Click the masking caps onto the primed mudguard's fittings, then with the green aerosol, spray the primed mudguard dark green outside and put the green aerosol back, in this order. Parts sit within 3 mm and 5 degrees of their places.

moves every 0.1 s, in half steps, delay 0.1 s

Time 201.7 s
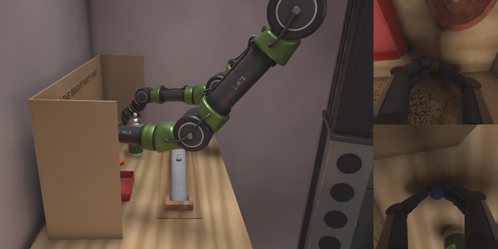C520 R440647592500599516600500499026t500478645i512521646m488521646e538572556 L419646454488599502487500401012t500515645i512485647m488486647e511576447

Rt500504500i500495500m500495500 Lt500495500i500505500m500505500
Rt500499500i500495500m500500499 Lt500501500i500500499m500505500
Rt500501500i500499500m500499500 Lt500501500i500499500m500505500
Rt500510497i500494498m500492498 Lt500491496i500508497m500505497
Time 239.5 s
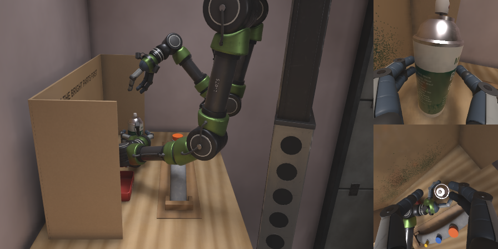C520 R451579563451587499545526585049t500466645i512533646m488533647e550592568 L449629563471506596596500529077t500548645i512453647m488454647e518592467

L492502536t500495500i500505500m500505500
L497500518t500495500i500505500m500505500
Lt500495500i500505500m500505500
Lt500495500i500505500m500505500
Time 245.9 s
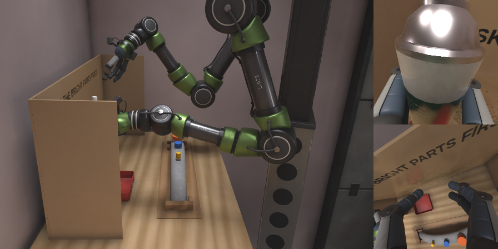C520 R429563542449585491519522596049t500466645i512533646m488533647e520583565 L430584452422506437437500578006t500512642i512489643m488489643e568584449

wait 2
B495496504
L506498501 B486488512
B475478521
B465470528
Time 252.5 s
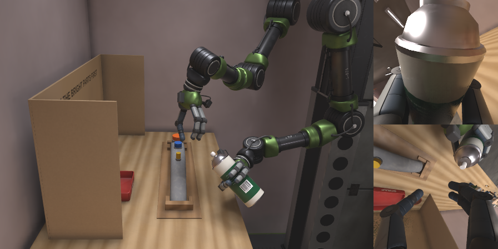C520 R508592475505589455571466439049t500466645i512533646m488533647e566560557 L537613443474475407435576497006t500512642i512489643m488489644e644588511

R535468488518416517500
R532472487513426518500
R532478487510438515500
R535492485507454512500
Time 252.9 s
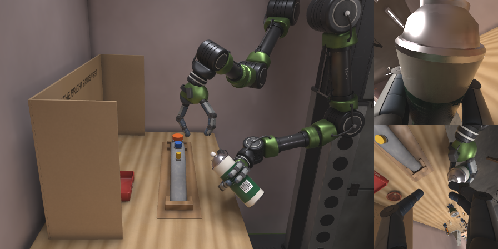C520 R513588472514594469595478476049t500466645i512533646m488533647e568559554 L537613443474475407435576497006t500512642i512489643m488489644e644588511

R539504483505468508500
R539514480502480506500
R537520484499488503500
R530518488
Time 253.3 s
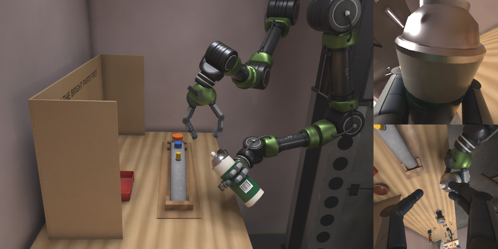C520 R520590469514595473598483491049t500466645i512533646m488533647e571560553 L537613443474475407435576497006t500512642i512489643m488489644e644588511

R523512492
R512506497
R507502500
hold
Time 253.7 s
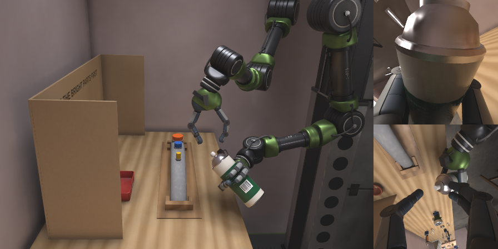C520 R522592467515595473598483492049t500466645i512533646m488533647e572560553 L537613443474475407435576497006t500512642i512489643m488489644e644588510

hold
hold
hold
Lt500483492i500507498
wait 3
R507502500
R514508496
R522516491501498502500
R529520486
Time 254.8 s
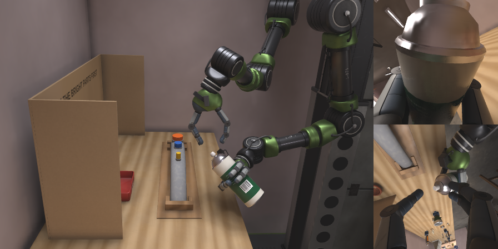C520 R523593467515595473598483492049t500466645i512533646m488533647e573561553 L537613443474475407435576497006t500512642i512489643m488489644e644588510

R534522486
R534522486
R530520488
R524518489
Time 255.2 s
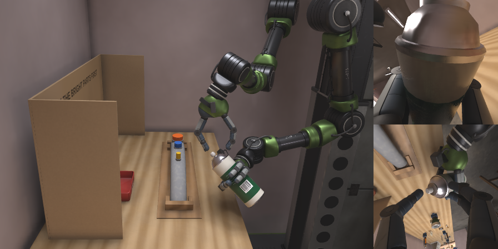C520 R529597464514596474598483492049t500466645i512533646m488533647e576561552 L537613443474475407435576497006t500512642i512489643m488489644e644588510

R521514492
R519512493 L500496504
R518510498499500498500 L500492507
R515504502t500503500 L498488511
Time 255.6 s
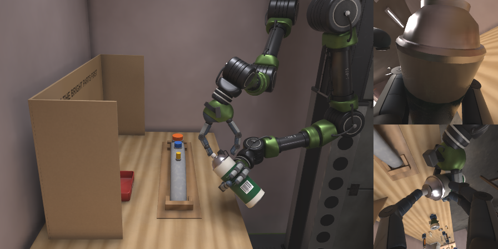C520 R531599462513596474598484492052t500463645i512533646m488533647e577562552 L537613442474475407436577497005t500512642i512490643m488489644e644588511

R512498511t500504500 L497482518
R510490520t500505500 L495476527500500500500
R506486529498498497500t500507500 L494470535
R506482536496498498500t500508500 L493466542
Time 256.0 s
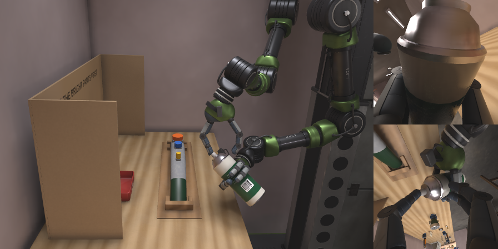C520 R532598464513596474598484491054t500462645i512533646m488533647e578564554 L537612445474474407436577496005t500512642i512490643m488490643e645588509

R506478546 L494462551499500503500
R505474553496498498500t500509500 L494458558498500501500i500505499m500509497
R503470562t500509500 L492454566
R503470569497498495500t500510500 L489452573498500501500
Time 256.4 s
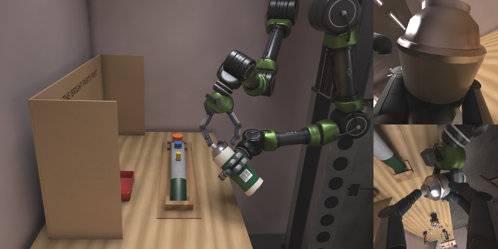C520 R531593472513595472598484491052t500463646i512533646m488533647e579569559 L537607453474473407436577496004t500512642i512490643m488491643e647587504

R505470575497498495500 L489454580497500502500
R505472579495496496500 L490454585
R504474581t500510499 L491456586497498502500
R504476581496496498500 L491460586498498501500
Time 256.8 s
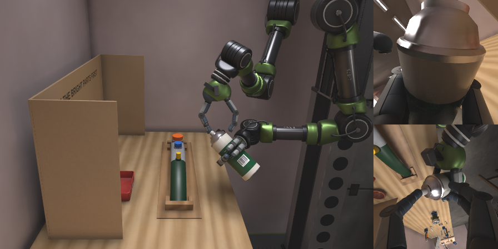C520 R531587485513594469598484492052t500464646i512533646m488533647e579575567 L536600466474471408436577494004t500512642i512490643m488491643e644588496

R504480581497498495500 L491464586498498501500
R505484582497498495500t500510498 L490466585498498501500
R505488582497498495500 L488470586497498499500
R505490582496496498500t500510499 L489474587497498499500
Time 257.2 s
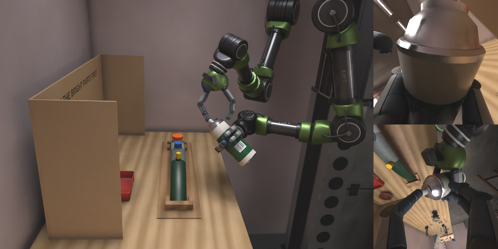C520 R530582500513594467598483492050t500465645i512533646m488533647e579579575 L536595479474469409436576492004t500511642i512490643m488491643e637589493

R504492581496496498500t500510499 L489476587498498501500
R504494581 L491478586498498501500
R505498579497498495500 L491482586498498501500i500507498m500507498
R505500579495498496500 L491486586
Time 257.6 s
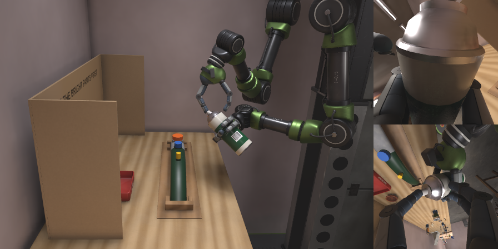C520 R529580514513593465598484493050t500465645i512533646m488533647e580583583 L535592493473466410436576490004t500511642i512490643m488492643e628591494

R505504579t500511499 L491488586498498501500
R504506581 L491490586t500484493i500509497m500508497
R504510581497496495500 L491494586498498501500
R504512581495498496500 L491496586500496500500
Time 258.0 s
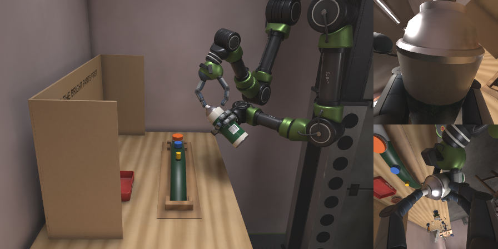C520 R528580528513592463598483493050t500466645i512533646m488533647e583587592 L534592507473464411436576489003t500511642i512491643m488492642e620593499

R505516579 L491500586499496498500
R505518579496498498500 L491502586499496498500
R505520579 L491504586498498501500
R504522578495496496500 L491508584498498501500
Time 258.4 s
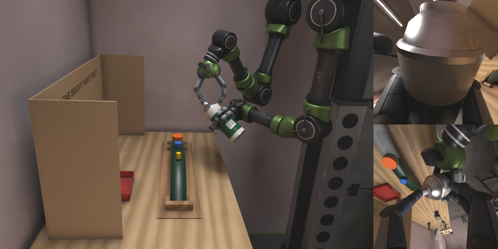C520 R527582542513591461598483493050t500465645i512533646m488533647e587590601 L533593521473462411436576487002t500511642i512492643m488493642e612593507

R504526578 L491512584
R504530578497496495500t500511499 L491514584500496500500
R502532579496498498500 L491518586500496500500
R502536579495498496500 L491520586500498500500
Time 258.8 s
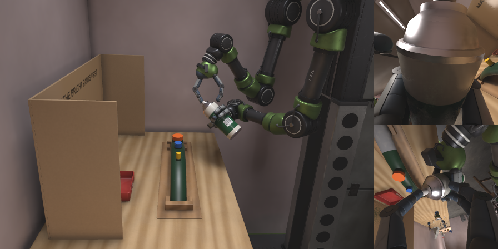C520 R527586557514590459598482494050t500466645i512533646m488533647e593592608 L532596535473460412436575485002t500511642i512492643m488493642e605592518

R503538576 L491524584500498500500
R505540572t500511499 L491524579500498500500
R506540565496498498500 L491524572
R506540558 L491524565500498500500
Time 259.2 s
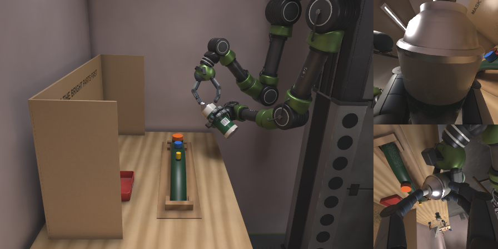C520 R526591571514589457598482494050t500466646i512533646m488533647e601593613 L531602549473457414436575483002t500511642i512492643m488493642e599588530

R508536550 L493522556
R508534542498496497500 L495518548502496499500
R509530532 L494514539
R508526523498498497500 L494512532502496499500
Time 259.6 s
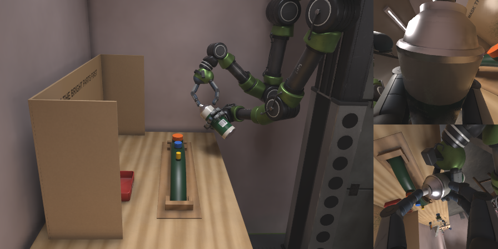C520 R525597580514588455598482495050t500466646i512533646m488533647e606593615 L531606558473456414436575482002t500511642i512492643m488493642e595584540

R509520514 L494506525
R508514509 L496502517
R503504505
R497498507
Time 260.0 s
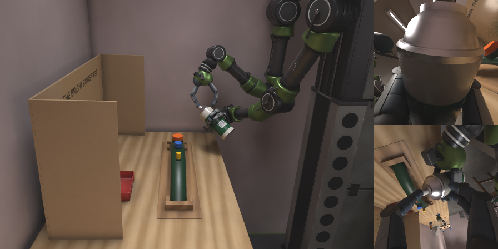C520 R525599584513588455598482494049t500466646i512533646m488533647e607593615 L531609562473455415436575481002t500511642i512492643m488493642e593582545

R486490511
R477484517t500509498
R471478521
R470476524t500501499
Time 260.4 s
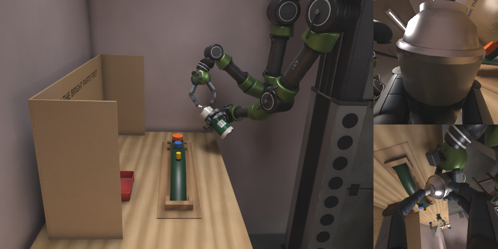C520 R522597586515588454598481495041t500474645i512533646m488533647e602593615 L530608563474456414436575481002t500511642i512492643m488493642e592581546

R477482517t500493501
Rt500491501
R500494500t500493501
hold
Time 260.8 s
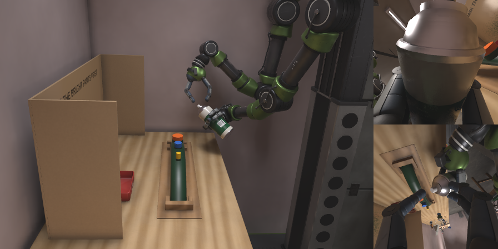C520 R518595589515588454598481496047t500468645i512533646m488533647e597592615 L530608563474456414437575481002t500511642i512492643m488493642e592581546

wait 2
Rt500499500
R502500496 L501498497
R501500494 L500498496
hold
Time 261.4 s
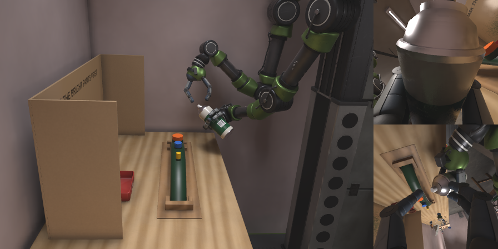C520 R518595589515588455598481496050t500466645i512533646m488533647e597592615 L530608563474456414437575481002t500511642i512492643m488493642e592581546

R502498496
hold
hold
R497494502 L507500500503506501500
R489490505 L511506502501514502500
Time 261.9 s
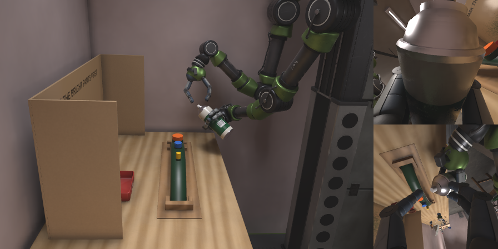C520 R518595589515588455598481496050t500466645i512533646m488533647e597592615 L530608562474456414436575481002t500511642i512492643m488493642e592581546

R475482506499500503500 L518514505501524502500
R466474502500500504500 L521520508503534501500
R461468494501502509500 L525530506505550497500
R457462477500502514500 L524538501508562490500
